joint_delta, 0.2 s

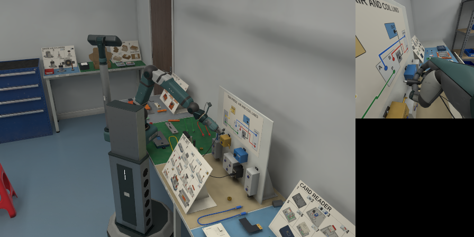R joints 94 13 112 -1 64, 55 -619 1162, 51 -55 -67, -76 -64 -5, 1, tips 12 34 106, 20 56 107, 6 45 62. Torso joints 667. Base. Camera -1528 -1147 2063, 79 42 -44, 47 -88 0

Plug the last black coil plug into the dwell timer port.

R501500501496501499t504515492i502484490m500500500 B500500500
